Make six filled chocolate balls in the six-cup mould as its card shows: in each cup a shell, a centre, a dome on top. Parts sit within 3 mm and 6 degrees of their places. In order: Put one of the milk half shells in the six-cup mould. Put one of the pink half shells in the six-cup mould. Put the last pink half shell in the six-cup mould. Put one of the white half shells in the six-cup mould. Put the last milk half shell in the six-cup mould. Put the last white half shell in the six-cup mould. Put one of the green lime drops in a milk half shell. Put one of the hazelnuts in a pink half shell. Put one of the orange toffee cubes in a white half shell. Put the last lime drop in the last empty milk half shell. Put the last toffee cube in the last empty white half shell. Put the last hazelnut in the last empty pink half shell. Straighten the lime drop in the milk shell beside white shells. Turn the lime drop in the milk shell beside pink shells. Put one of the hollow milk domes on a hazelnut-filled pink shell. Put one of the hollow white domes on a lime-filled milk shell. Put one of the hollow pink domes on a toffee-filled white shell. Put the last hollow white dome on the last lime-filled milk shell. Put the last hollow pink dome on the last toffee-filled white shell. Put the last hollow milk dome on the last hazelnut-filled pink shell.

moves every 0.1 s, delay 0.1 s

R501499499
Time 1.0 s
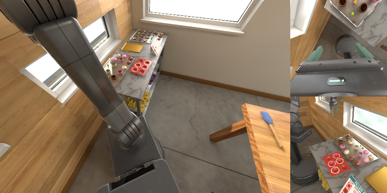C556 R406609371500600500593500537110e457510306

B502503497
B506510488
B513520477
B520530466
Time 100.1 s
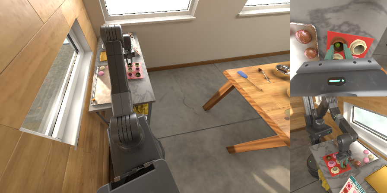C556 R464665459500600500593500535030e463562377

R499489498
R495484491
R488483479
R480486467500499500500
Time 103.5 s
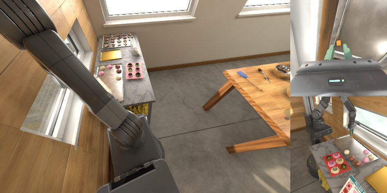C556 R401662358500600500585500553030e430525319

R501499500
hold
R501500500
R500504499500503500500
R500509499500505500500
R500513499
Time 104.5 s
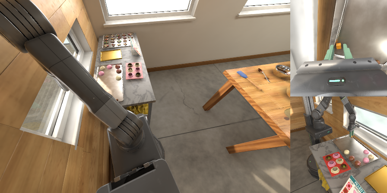C556 R401669358500600500587500549030e426528322

hold
R501499500500500500500
hold
hold
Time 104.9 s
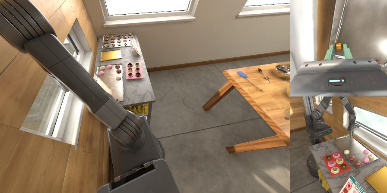C556 R401669358500600500587500549030e425529322

R501499499500500500484
hold
hold
hold
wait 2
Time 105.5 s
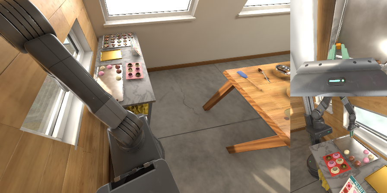C556 R401669358500600500587500549016e425529322

R501498500
R501492500
R502485500
R506475505500501501500
R511469512500502500500
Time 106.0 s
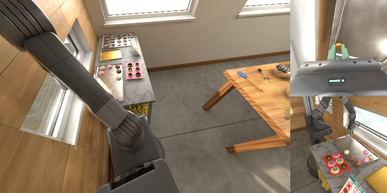C556 R401665358500600500587500549016e428527321

R521474525500503500500
R530485537500504500500
R534494543500505500500
R535498543500505500500
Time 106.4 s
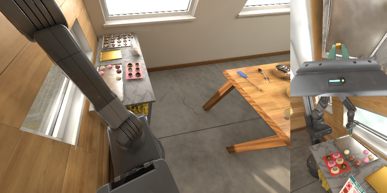C556 R411656371500600500590500544016e438522323

R535500542500505500500
R535500543501505500500
R535500542501505499500
R534499542500504499500
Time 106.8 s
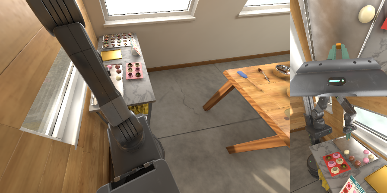C556 R427656390499600500593501537016e445524334

R534499542500504500500
R535499542501505500500
R535499542501505500500
R534499543501505500500
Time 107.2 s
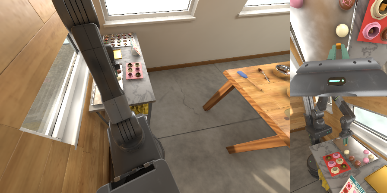C556 R441655409499600500595501530016e452529345

R534500542501505499500
R534500542500504499500
R534499542500504500500
R534499542501505500500
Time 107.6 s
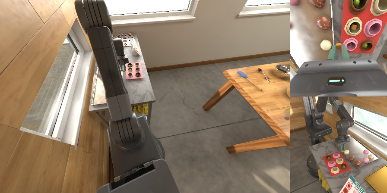C556 R457656428500600499597500524016e459536356

R534499542501505500500
R533500542500505500500
R532501541500505500500
R531501538501504499500
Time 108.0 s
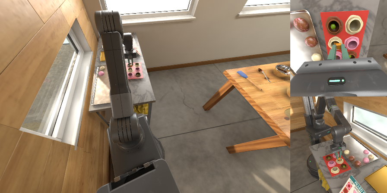C556 R471656447499600499599501516016e467546367

R527503532501503499500
R520507525501503500500
R511510514
R504509505
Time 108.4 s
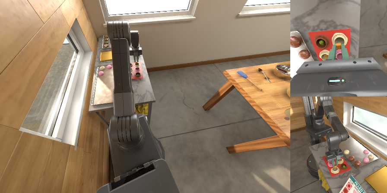C556 R482658460500600500599500511016e473558376

R500505500
hold
hold
hold
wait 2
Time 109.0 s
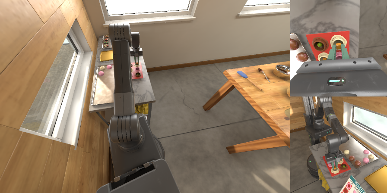C556 R482661461500600500599500511016e473561378

R499499498
hold
hold
R499499499
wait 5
R500501499
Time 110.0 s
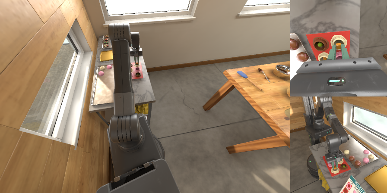C556 R482661461500600500599500511016e473560378

R500504499
R499507499
R499508499
R500505499
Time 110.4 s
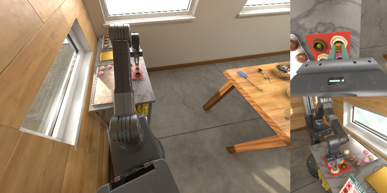C556 R482663461500600500599500511016e473561378

R500502499
hold
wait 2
R500499499500500500514
hold
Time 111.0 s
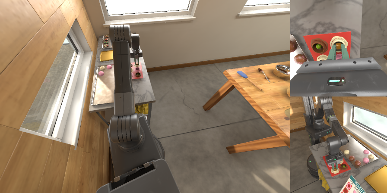C556 R482665461500600500599500511016e473562379

hold
hold
R499496498
R499489498
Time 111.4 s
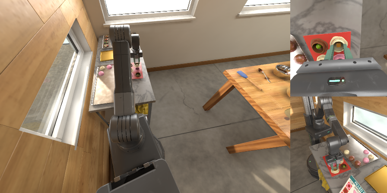C556 R482665461500600500599500511030e473563379

R496484490
R492482476
R487485463
R484491454
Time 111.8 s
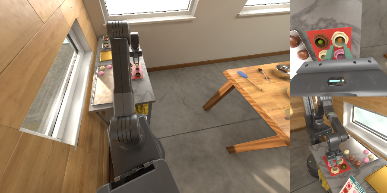C556 R481659456500600500599500511030e472555375

R483497449500499500500
R483498448
R483499448499499500500
R482499448
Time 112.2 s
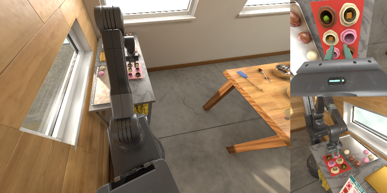C556 R474657435500600501599500512030e469540363

R482499448
R483499448500499500500
R483499449
R483499449
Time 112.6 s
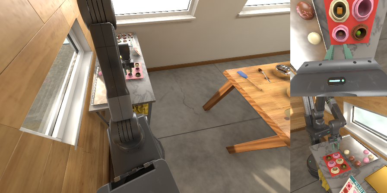C556 R466657413500600500599500513030e465529350

R483499448499499500500
R483500448
R483500449
R483499449500499500500
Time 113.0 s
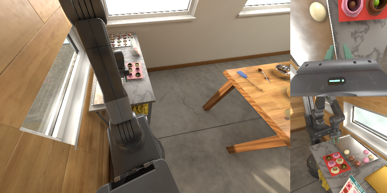C556 R458657390500600500599500514030e461522338

R483499449
R484501451
R486504457
R489507465499499501500
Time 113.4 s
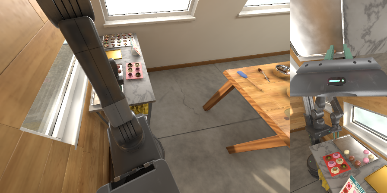C556 R451657368500600501599499515030e457516326

R493509476
R496510489
R499508496500500500500
R500504499
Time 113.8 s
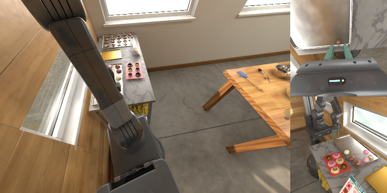C556 R447661358500600500599500516030e452516323

hold
hold
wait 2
R501500500
R502500500
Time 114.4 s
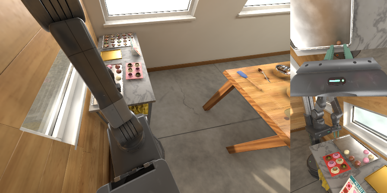C556 R447662357500600500599500516030e452517324

hold
R501500500
hold
hold
R500505499500500500496
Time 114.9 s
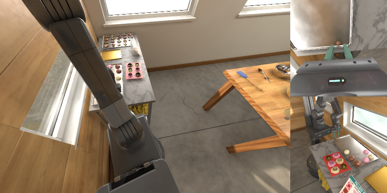C556 R447662358500600500599500516030e452517325

R500511499
R500515500
R500516500
R500512499
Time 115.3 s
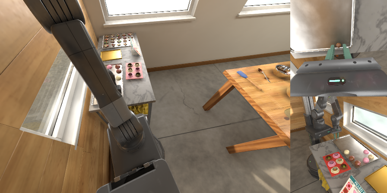C556 R447668358500600500599500516026e449520328

R500506499
R501502500
hold
hold
